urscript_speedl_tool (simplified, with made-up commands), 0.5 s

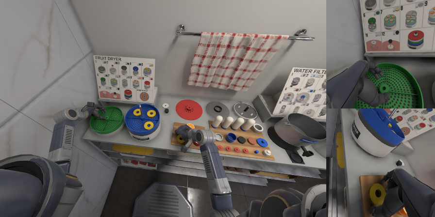R 116 674 315, 4 100 6, -63 -2 78, 46, tips 15 5 125, 15 89 126, 6 44 74, -10 40 66, -21 39 60. L -391 597 445, 39 91 16, 37 0 -93, 44, tips 15 -17 124, 23 -76 125, 6 -76 125, -10 -40 67, -21 -39 60. Base. Head 5 50. Camera 1501, 0 77 64, 100 0 0

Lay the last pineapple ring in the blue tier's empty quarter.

right: speedl(in_tool([0.000, 0.000, 0.000, 0.00, 0.00, 0.00]), a=5)
right: rq_move(199)
right: set_thumb([0.001, 0.026, 0.000])
right: set_index([0.002, -0.026, 0.000])
right: set_middle([0.000, 0.000, -0.006])
right: set_ring([0.000, 0.000, -0.006])
right: set_little([0.001, 0.000, -0.005])
left: speedl(in_tool([0.000, 0.000, 0.000, 0.00, 0.00, 0.00]), a=5)
left: rq_move(137)
left: set_thumb([0.000, 0.000, 0.000])
left: set_index([0.000, 0.000, 0.000])
left: set_middle([0.000, 0.000, 0.000])
left: set_ring([0.000, 0.000, 0.000])
left: set_little([0.000, 0.000, 0.000])
set_base([0.000, 0.000, 0.000])
set_head([0.00, 0.00])
